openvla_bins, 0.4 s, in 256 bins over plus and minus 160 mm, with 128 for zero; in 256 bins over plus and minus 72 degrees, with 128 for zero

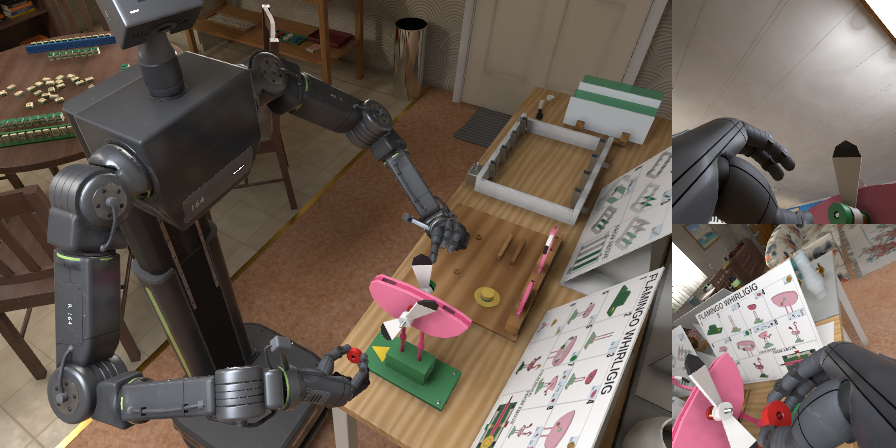R 30 216 812, 46 -37 80, 79 58 -19, 17, tips 13 23 105, 20 51 106, 5 54 105, -8 36 47, -18 35 43. L 213 57 1016, -33 67 -67, -39 54 74, 36, tips 13 -15 105, 20 -64 106, 5 -64 106, -8 -34 55, -18 -33 50. Base. Camera 981, -4 -71 -70

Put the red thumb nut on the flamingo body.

157 125 152 153 129 140 7 128 128 128 128 128 128 128 128 128 128 128 128 128 128 128 128 128 128 128 128 128 115 128 128 128 128 128 128 128 128 128 128 128 128 128 128 128 128 128 128
